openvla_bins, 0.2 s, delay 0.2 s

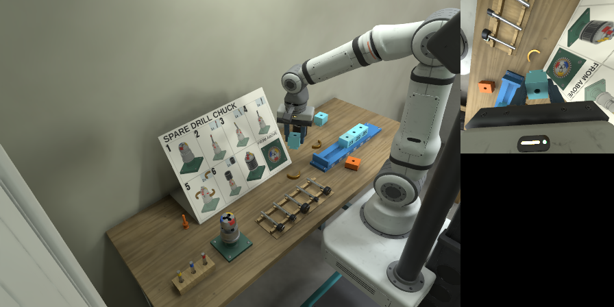R 219 -51 1095, 11 75 65, -94 -14 32, 39. Base. Camera 1690, -9 -78 -61

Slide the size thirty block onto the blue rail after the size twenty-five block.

167 113 146 132 141 136 68 128 128 128
